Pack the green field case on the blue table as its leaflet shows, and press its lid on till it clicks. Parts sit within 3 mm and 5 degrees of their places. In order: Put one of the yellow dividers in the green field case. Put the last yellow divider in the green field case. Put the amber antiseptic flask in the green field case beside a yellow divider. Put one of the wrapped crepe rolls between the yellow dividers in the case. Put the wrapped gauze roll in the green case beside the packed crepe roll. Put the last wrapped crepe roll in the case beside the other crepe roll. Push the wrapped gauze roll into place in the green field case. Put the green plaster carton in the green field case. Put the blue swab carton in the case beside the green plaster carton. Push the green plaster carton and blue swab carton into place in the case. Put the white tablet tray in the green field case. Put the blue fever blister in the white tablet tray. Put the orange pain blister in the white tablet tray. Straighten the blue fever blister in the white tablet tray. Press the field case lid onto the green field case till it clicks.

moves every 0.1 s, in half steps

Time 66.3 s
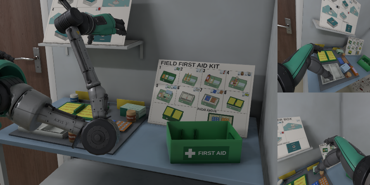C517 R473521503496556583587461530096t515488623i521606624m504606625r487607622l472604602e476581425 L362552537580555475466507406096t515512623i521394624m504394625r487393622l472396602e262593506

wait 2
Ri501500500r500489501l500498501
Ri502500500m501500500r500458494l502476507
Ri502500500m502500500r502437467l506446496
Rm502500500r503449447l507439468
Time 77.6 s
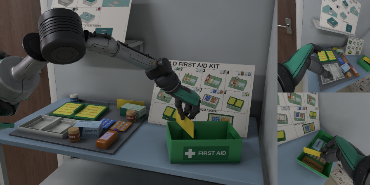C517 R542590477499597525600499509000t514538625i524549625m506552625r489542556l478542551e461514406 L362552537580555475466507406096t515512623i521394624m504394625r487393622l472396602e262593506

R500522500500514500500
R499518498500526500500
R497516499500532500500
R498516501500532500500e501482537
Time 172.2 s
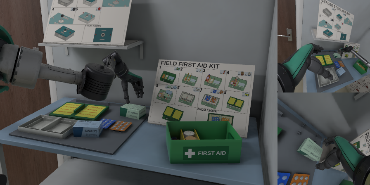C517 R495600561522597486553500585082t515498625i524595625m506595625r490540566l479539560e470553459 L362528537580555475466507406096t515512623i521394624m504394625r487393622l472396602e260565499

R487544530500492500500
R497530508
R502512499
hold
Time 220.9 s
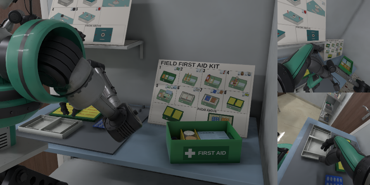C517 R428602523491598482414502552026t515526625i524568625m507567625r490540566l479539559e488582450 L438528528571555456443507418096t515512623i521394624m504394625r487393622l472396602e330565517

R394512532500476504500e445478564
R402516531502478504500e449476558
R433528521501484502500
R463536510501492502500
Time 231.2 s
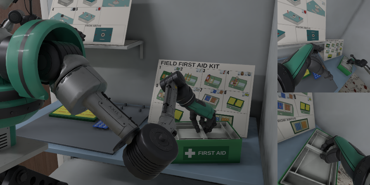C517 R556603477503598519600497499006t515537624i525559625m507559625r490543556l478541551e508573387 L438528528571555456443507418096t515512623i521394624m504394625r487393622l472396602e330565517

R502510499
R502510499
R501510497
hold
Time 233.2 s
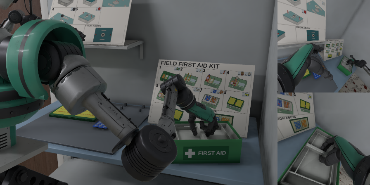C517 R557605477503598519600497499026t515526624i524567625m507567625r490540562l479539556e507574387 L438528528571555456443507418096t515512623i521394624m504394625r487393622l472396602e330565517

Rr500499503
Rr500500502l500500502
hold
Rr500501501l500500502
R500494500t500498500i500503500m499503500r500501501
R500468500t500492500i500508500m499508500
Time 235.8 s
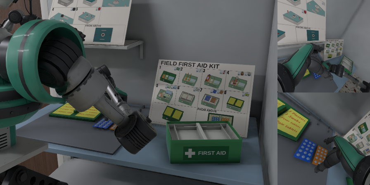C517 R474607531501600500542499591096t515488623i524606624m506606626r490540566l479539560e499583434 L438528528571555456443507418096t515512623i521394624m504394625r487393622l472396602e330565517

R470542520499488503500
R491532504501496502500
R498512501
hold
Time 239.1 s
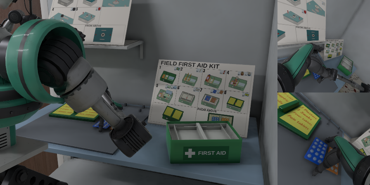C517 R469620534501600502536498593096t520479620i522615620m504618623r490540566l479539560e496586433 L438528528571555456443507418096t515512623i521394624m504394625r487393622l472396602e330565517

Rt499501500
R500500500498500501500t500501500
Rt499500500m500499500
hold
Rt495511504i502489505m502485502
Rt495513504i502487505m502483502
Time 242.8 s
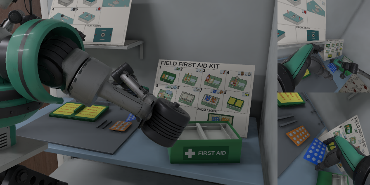C517 R506598510531595500518495598090t516494625i524600626m506599626r490543556l478542551e519564407 L438528528571555456443507418096t515512623i521394624m504394625r487393622l472396602e330565517

R594470436497490484500
R593474434497490484500
R591476435496490486500
R592478432497490488500
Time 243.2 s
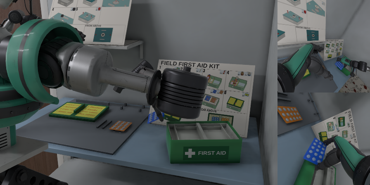C517 R526593497541591501510495599090t516494625i524600626m506599626r490543556l478542551e524537390 L438528528571555456443507418096t515512623i521394624m504394625r487393622l472396602e330565517

R591482430498492490500e478314466
R591488429496492491500e465354470
R585494431497492493500e463402477
R563510445498494495500
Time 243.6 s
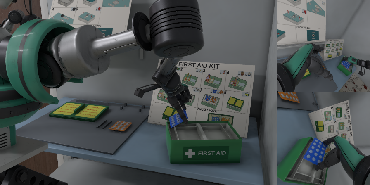C517 R544590483547588502503496600090t516494625i524600626m506599626r490543556l478542551e519506384 L438528528571555456443507418096t515512623i521394624m504394625r487393622l472396602e330565517

R541522464498496495500
R519520483
hold
hold
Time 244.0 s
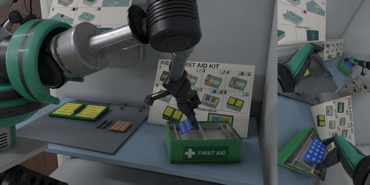C517 R550593478549587502501497600090t516494625i524600626m506599626r490543556l478542551e518504383 L438528528571555456443507418096t515512623i521394624m504394625r487393622l472396602e330565517

hold
hold
hold
R500504500499500507500
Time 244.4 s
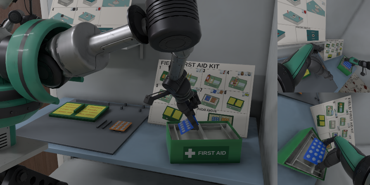C517 R549593478549587502501498600090t516494625i524600626m506599626r490543556l478542551e518504383 L438528528571555456443507418096t515512623i521394624m504394625r487393622l472396602e330565517

R502508499497500512500
R504510498498502514500
R502512499498502514500t499511502m500495500
R500516500
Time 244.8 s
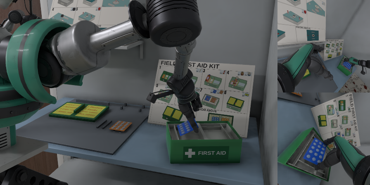C517 R549596477540592499502500600090t515494625i524600626m506599625r490543556l478542551e518502386 L438528528571555456443507418096t515512623i521394624m504394625r487393622l472396602e330565517

R500520500
R499522498
R499520498
hold
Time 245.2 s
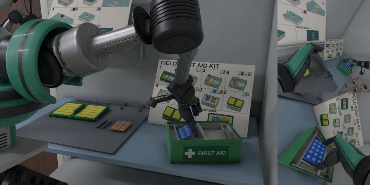C517 R549600477539592499502500600090t515494625i524600626m506599625r490543556l478542551e519506386 L438528528571555456443507418096t515512623i521394624m504394625r487393622l472396602e330565517

hold
hold
R500500500
hold
R501502502
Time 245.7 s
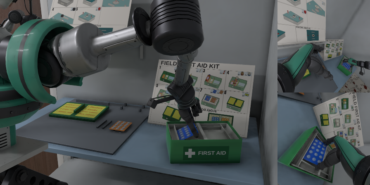C517 R549600477540592499502500600090t515494625i524600626m506599625r490543556l478542551e520506386 L438528528571555456443507418096t515512623i521394624m504394625r487393622l472396602e330565517

R501502502t501512502i499497501
R501504502
hold
R501502502
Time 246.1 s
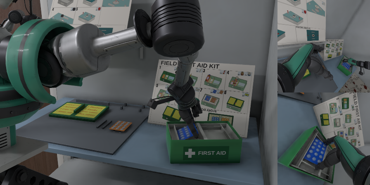C517 R550601478540592499502500600090t515495625i523600626m506600625r490543556l478542551e520507386 L438528528571555456443507418096t515512623i521394624m504394625r487393622l472396602e330565517

hold
R500500500
hold
Rt500508501m500496500
Rt500503500i500499500m500499500
Rt500499500i500501500m500501500
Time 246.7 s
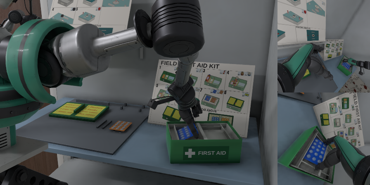C517 R550601478540592499502500600091t515494624i523600626m506600625r490543556l478542551e520507386 L438528528571555456443507418096t515512623i521394624m504394625r487393622l472396602e330565517

Rt500499500i500502499
Rt500499500m500503500
Rt500499500m500503500
Rt500498500m500504500
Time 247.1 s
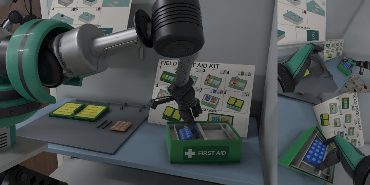C517 R550601478540592499502500600095t515491624i523599626m506603625r490543556l478542551e520507386 L438528528571555456443507418096t515512623i521394624m504394625r487393622l472396602e330565517

Ri500504499m500502500
hold
hold
Rt500499500i500502499m500502500r500498504l500499503
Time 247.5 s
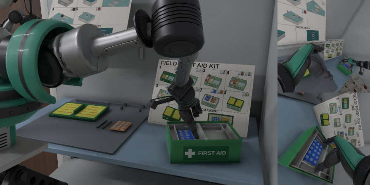C517 R550601478540592499502500600096t515490624i523603625m506605625r490543556l478542551e520507386 L438528528571555456443507418096t515512623i521394624m504394625r487393622l472396602e330565517

Rt500498500i501502499r500499503
Rr500498507l501498506
Ri501505499r500500504l500499503
Rr500500504
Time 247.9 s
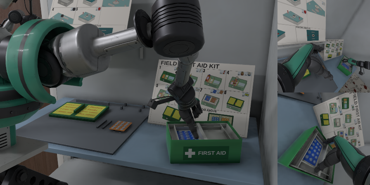C517 R550601478540592499502500600096t515488623i524602626m506606625r490541562l479540556e520507386 L438528528571555456443507418096t515512623i521394624m504394625r487393622l472396602e330565517

Rr500500502l500500502
Rr500500502
hold
Rr500499501l500500502
Rr500499501
Rr500499501
Rl501500501
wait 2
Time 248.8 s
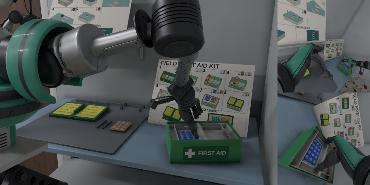C517 R550601478540592499502500600096t515488623i524606624m506606625r490540566l479539560e520507386 L438528528571555456443507418096t515512623i521394624m504394625r487393622l472396602e330565517

R500496500
R495474502501500502500
R485454511503502501500
R457458532504506505500
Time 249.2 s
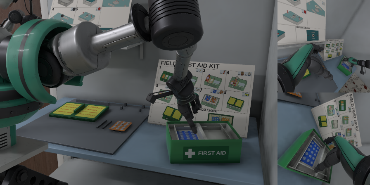C517 R548595479539592500503498600096t515488623i524606624m506606625r490540566l479539560e519504386 L438528528571555456443507418096t515512623i521394624m504394625r487393622l472396602e330565517

R431476551509512509500
R416494562510514513500
R415502565511514515500
R415510565509514516500
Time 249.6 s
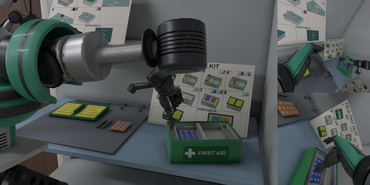C517 R531594492530595503513493599096t515488623i524606624m506606625r490540566l479539560e523517387 L438528528571555456443507418096t515512623i521394624m504394625r487393622l472396602e330565517

R417514564507516516500
R417518564506516517500
R417520564504514518500
R418524566502512519500
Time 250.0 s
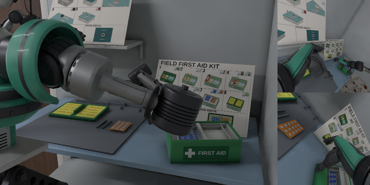C517 R513598505518598504524492597096t515488623i524606624m506606625r490540566l479539560e522552395 L438528528571555456443507418096t515512623i521394624m504394625r487393622l472396602e330565517

R416524566501512517500
R417524568498510516500
R418526567498510516500
R424530565498510516500
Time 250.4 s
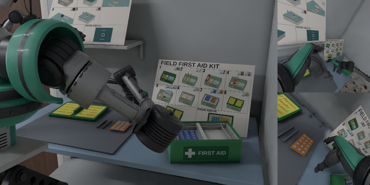C517 R496604519507600501532497595096t515488623i524606624m506606625r490540566l479539560e514572413 L438528528571555456443507418096t515512623i521394624m504394625r487393622l472396602e330565517

R430532558498510514500
R454538538498506510500e470526546
R478542519499504507500
R495532504
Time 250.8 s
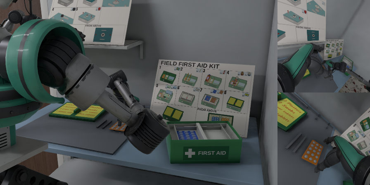C517 R488612526500600499537501593096t515488623i524606624m506606625r490540566l479539560e508578424 L438528528571555456443507418096t515512623i521394624m504394625r487393622l472396602e330565517

hold
hold
hold
R499512503502500499500
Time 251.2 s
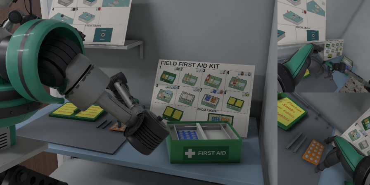C517 R488613526500600500537500593096t515488623i524606624m506606625r490540566l479539560e507579423 L438528528571555456443507418096t515512623i521394624m504394625r487393622l472396602e330565517

R500524504504498498500
R500530504
R501524502502500499500
R500520500
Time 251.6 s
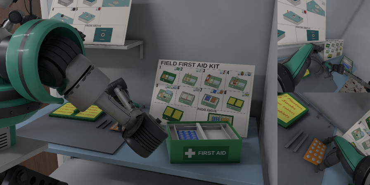C517 R488618527500600501536499593096t515488623i524606624m506606625r490540566l479539560e506580422 L438528528571555456443507418096t515512623i521394624m504394625r487393622l472396602e330565517

R500516500
R500510500
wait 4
R501500497
R502498499
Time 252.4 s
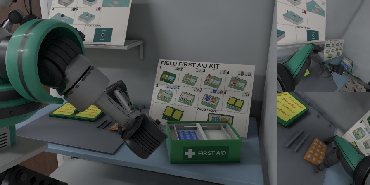C517 R488619527501600502536498593096t515488623i524606624m506607625r490540566l479539560e506581422 L438528528571555456443507418096t515512623i521394624m504394625r487393622l472396602e330565517

hold
R500500500t500499500
hold
Rt500502501i500493501m500497500
Rt500506501i500491501m500495500
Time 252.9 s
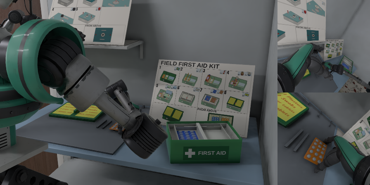C517 R488619527501600502536498593096t515488623i524604625m506607625r490540566l479539560e506580422 L438528528571555456443507418096t515512623i521394624m504394625r487393622l472396602e330565517

Rm500495500
Ri500494500m500494500
Ri500499500m500494500
Rm500494500
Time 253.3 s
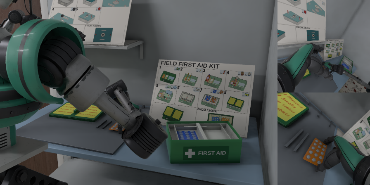C517 R488619527501600502536498593093t515491623i524597625m506601625r490540566l479539560e506580422 L438528528571555456443507418096t515512623i521394624m504394625r487393622l472396602e330565517

Rm500494500
Rt500502501m500494500
Rt500504501i500497500m500499500
Rt500510502i500495501m500498501l500500499
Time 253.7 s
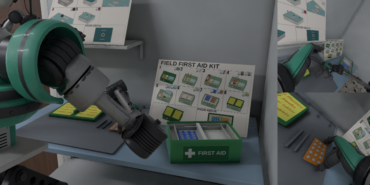C517 R488619527501600502536498593091t515491624i524597625m506597625r490540566l479539560e506580422 L438528528571555456443507418096t515512623i521394624m504394625r487393622l472396602e330565517

Rt500515502i499494501m500496501r500500497l500500497
Rt500517503i499492502m500494501
R500500500t500515502m500493500r500500497
Rr500500497l501501498
Rl501501498
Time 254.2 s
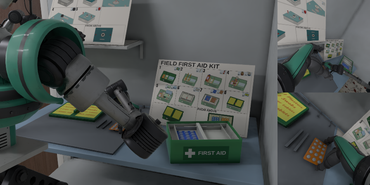C517 R488619527501600502536498593089t515493624i524598625m506597625r490540562l479540557e506580422 L438528528571555456443507418096t515512623i521394624m504394625r487393622l472396602e330565517

hold
Rr500500497l500500498
R500496500
R501474502499498498500
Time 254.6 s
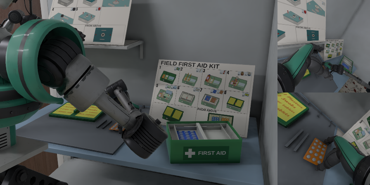C517 R488619527500600501536499593089t515493624i524597625m506597625r490540559l479540554e506580422 L438528528571555456443507418096t515512623i521394624m504394625r487393622l472396602e330565517

R507448501498498496500r500501498l500501498
R531436486498494490500
R559440465495490485500
R576450450494488483500r499501499l500501499
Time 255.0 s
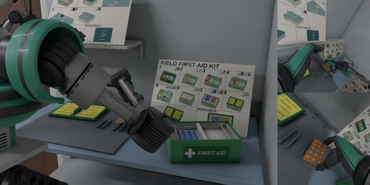C517 R496607523509600499531498595089t515493624i524598625m506597625r490541557l479541552e510576420 L438528528571555456443507418096t515512623i521394624m504394625r487393622l472396602e330565517

R584456447495490485500
R586462448496490486500e544438441
R586462448496490486500r500502499l500500499
R586466448495490485500
